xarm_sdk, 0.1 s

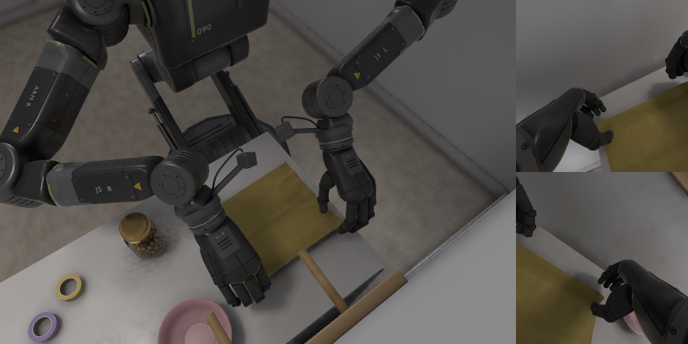R 571 -239 46, 17 4 -98, 98 0 17, 39, tips 15 20 124, 21 74 125, 4 73 125, -12 73 121, -28 76 109. L 570 -48 45, 17 -27 -95, -98 0 -17, 39, tips 15 -20 124, 21 -74 125, 4 -74 125, -13 -74 121, -28 -75 109. Camera 725 -305 660, -45 27 -85, 57 82 -3
right.set_servo_cartesian([570.9, -238.5, 46.2, 170.0, -2.1, 90.3])
right.set_gripper_position(342)
right.move_thumb(15.3, 20.0, 124.1)
right.move_index(20.9, 73.8, 125.1)
right.move_middle(4.0, 73.3, 124.8)
right.move_ring(-12.3, 73.4, 121.2)
right.move_little(-27.9, 75.9, 109.1)
left.set_servo_cartesian([570.4, -48.4, 45.4, -169.5, -15.7, -92.7])
left.set_gripper_position(343)
left.move_thumb(15.2, -20.0, 124.3)
left.move_index(21.2, -73.8, 125.1)
left.move_middle(4.1, -73.7, 125.4)
left.move_ring(-12.8, -74.1, 121.2)
left.move_little(-27.8, -75.4, 109.2)

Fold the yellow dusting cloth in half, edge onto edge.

right.set_servo_cartesian([557.4, -237.8, 69.8, 170.8, -2.3, 91.3])
right.set_gripper_position(345)
right.move_thumb(15.3, 20.1, 124.2)
right.move_index(21.3, 73.4, 124.6)
right.move_middle(3.9, 73.9, 124.6)
right.move_ring(-13.0, 73.0, 122.0)
right.move_little(-27.8, 76.1, 109.0)
left.set_servo_cartesian([556.8, -49.3, 69.2, -170.0, -16.0, -92.6])
left.set_gripper_position(342)
left.move_thumb(15.3, -20.1, 124.3)
left.move_index(21.3, -73.6, 125.2)
left.move_middle(4.3, -73.6, 124.6)
left.move_ring(-12.9, -74.3, 121.2)
left.move_little(-28.2, -74.9, 109.8)
